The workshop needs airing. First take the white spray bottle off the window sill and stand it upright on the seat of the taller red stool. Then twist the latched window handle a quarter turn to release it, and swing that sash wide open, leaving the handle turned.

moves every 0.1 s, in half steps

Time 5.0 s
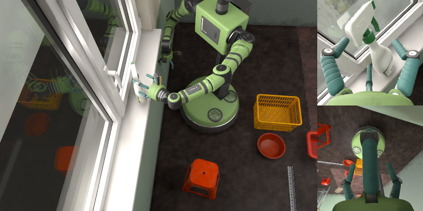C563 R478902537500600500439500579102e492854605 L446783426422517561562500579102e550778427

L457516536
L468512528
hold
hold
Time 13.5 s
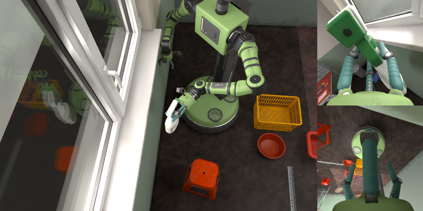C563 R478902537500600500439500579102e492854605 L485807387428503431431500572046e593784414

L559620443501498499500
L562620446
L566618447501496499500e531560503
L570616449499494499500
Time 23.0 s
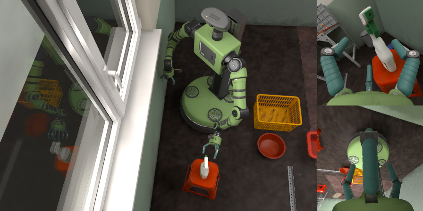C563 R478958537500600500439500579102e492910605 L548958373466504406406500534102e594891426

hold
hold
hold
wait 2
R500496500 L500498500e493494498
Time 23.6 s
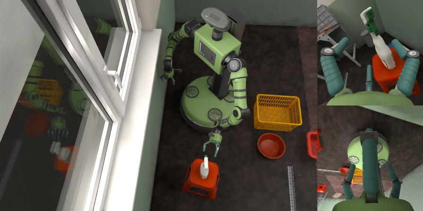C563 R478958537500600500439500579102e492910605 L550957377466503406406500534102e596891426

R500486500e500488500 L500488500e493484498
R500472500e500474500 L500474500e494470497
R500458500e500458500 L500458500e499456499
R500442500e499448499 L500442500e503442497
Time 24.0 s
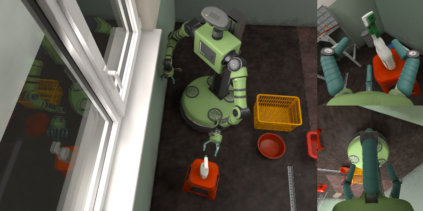C563 R478955537500600500439500579102e492907605 L550954377466503406406500534102e595888425

R500432500e497442500 L500432500e506434494
R500432500e497442500 L500432500e506434494
R500438500e497442500 L500436500e504438496
R500444500e500444500 L500444500e500444500
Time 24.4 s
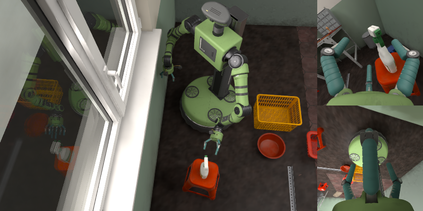C563 R478944537500600500439500579102e491898605 L550944377466503406406500534102e596878425

R500446500e500444500 L500444500e500444500
R500444500e500444500 L500444500e500444500
R500446500e500444500 L500446500e499444501
R500444500e500442500 L500446500e499444501
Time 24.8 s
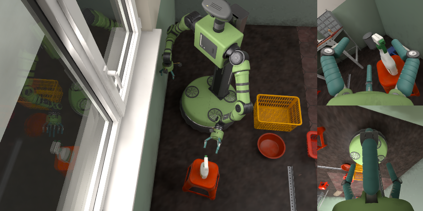C563 R478936537500600500439500579102e491889605 L550935377466503406406500534102e596869425

R500442500e500442500 L500442500e500442500
R500444500e500442500 L500444500e500442500
R500444500e500442500 L500442500e500442500
R500444500e500442500 L500442500e500442500
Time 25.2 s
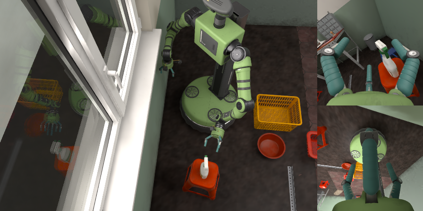C563 R478927537500600500439500579102e491880605 L550927377466503406406500534102e596860425

R500444500e500442500 L500444500e499444501
R500448500e503442500 L500448500e497446503
R500456500e504444501 L500458500e493454507
R500470500e504460501 L500472500e494468506
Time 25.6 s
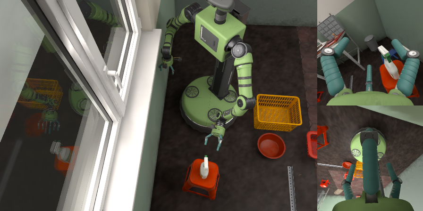C563 R478920537500600500439500579102e492871605 L550919377466503406406500534102e595852425

hold
hold
hold
R500498500
hold
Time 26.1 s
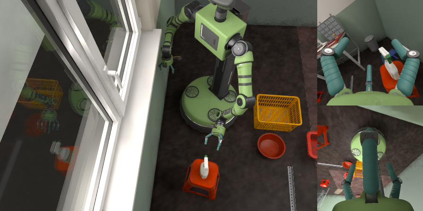C563 R478917537500600500439500579102e492869605 L550917377466503406406500534102e595850426

L500498500
hold
L496492501
L486480503
L470456507501500499495
L450426509501502499500
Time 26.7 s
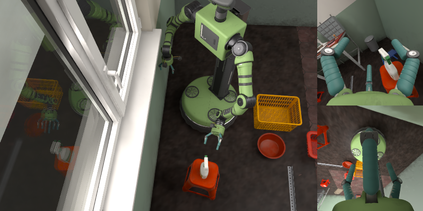C563 R478917537500600500439500579102e492869605 L549915377466503406406500534102e595848425

L435400513501504499492
L423382513
L419374514501506499497
L418370515501506499500e505432473
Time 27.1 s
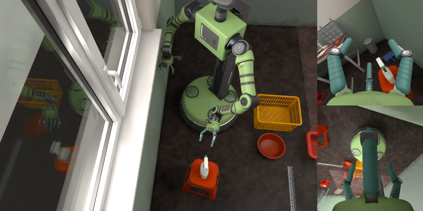C563 R478917537500600500439500579102e492869605 L538898379464505407407501536089e597839420

L416368517501508499497e505434476
L416368517500510500500e500440480
L416368517500512500496e500444483
L419368517500512500500e499444484
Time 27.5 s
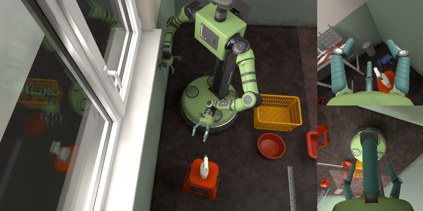C563 R478917537500600500439500579102e492868605 L525878381460506408408501540082e598829416

L419368517500514500497
L419368517500514500500
L419366517500516500500
L418366518501516501497
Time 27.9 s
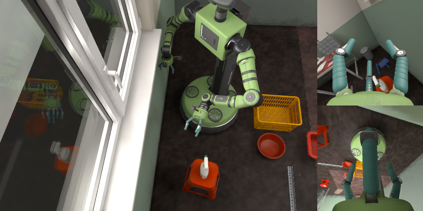C563 R478917537500600500439500579102e492869605 L512858384454506412411501546079e597821414

L419366520500518503494
L419366520500520503500e485444493
L420366521499522504500
L420364521499522504497
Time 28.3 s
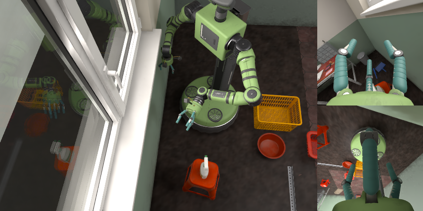C563 R478917537500600500439500579102e492869605 L500837387445506417416500555073e595813413

L419366523499524504494
L419366523497526506500
L419366523497528506500
L420364524497528508500
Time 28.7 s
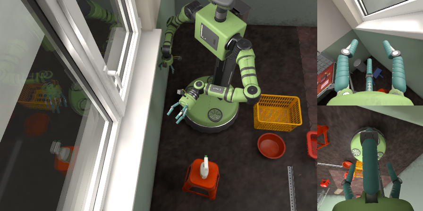C563 R478917537500600500439500579102e492869605 L489819390436504423423499564067e591806413

L420364524496528510495e473448504
L420364527494530511500
L420364527494532511500
L420364527493534513497
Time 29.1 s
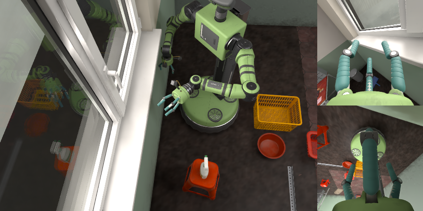C563 R478917537500600500439500579102e492868605 L477799393425499434434497575062e586798414

L422364528491534514495
L422364528490536515500
L422364531490536518497
L422364531487538521500
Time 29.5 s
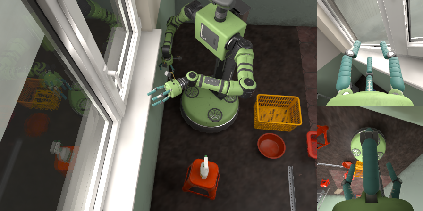C563 R478917537500600500439500579102e492868605 L463775398414489451451496587054e580792416

L423368533485538522500
L427374531485536522500
L439394526487532521497
L453418520491524517500
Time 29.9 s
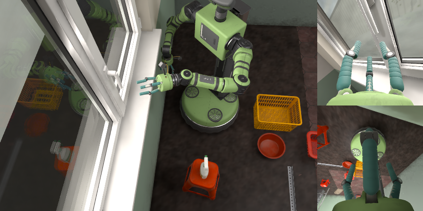C563 R478917537500600500439500579102e492868605 L451755403408476469469498595051e571788418

L470450512494516511500
L484474507
hold
hold
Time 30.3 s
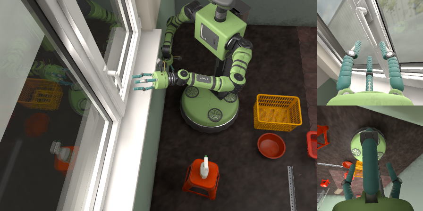C563 R478917537500600500439500579102e492868605 L448749405407471476475499597051e567787420

hold
hold
L493498498
L485494495
L469488491500502497500
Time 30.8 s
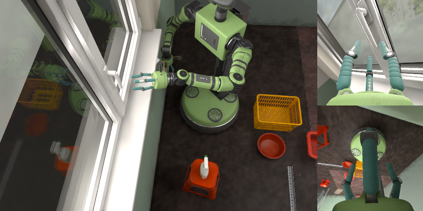C563 R478917537500600500439500579102e492868605 L447748405407471476475499597051e566787420

L456484486
L445480486501502496500
L442480486501502496500
L441480485501502496500
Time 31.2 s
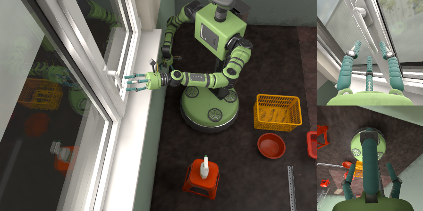C563 R478917537500600500439500579102e492868605 L438746402406473478477499597051e559783425

L442480486
L448482486
L455486491
L466488494
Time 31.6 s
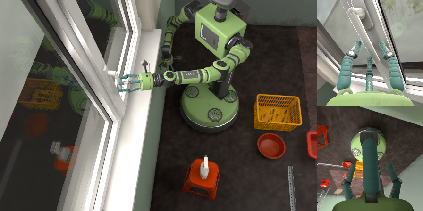C563 R478917537500600500439500579102e492868605 L430743400406474478478499597051e549778433

L476490495
hold
hold
hold
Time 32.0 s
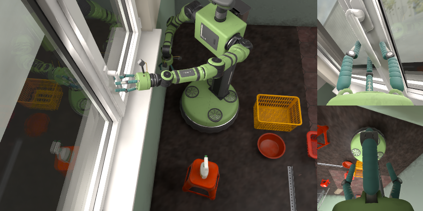C563 R478917537500600500439500579102e492868605 L428742400406474478477499597051e544778438

hold
hold
L500500500500500500490
hold
hold
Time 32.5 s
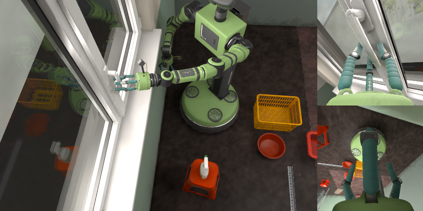C563 R478917537500600500439500579102e492868605 L428742400406474478477499597041e543778438

hold
L499502504
L498502513504500501500
L500500525513504502500
L501498538525506503500
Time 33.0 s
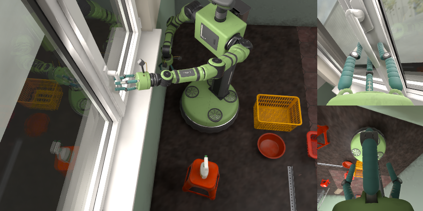C563 R478917537500600500439500579102e492868605 L428742400406474477477497597041e544778437

L500494552537512506500
L500490566545514506500
L497486581548518507500
L498482593549520508500
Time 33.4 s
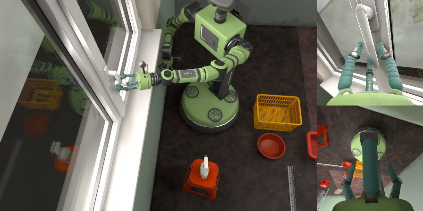C563 R478917535500600501439499579102e492868605 L429742399407475474479480596041e547776436

L500476603549520508500
L500470603551520509500
L498464602551520509500
L497456600549522511500
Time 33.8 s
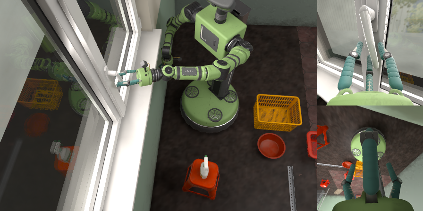C563 R478917535500600501439499579102e492868605 L430742404406479473485453587042e549774435

L497450600549522514500
L500444600549520514500
L498436599551520515500
L498432596551518515500
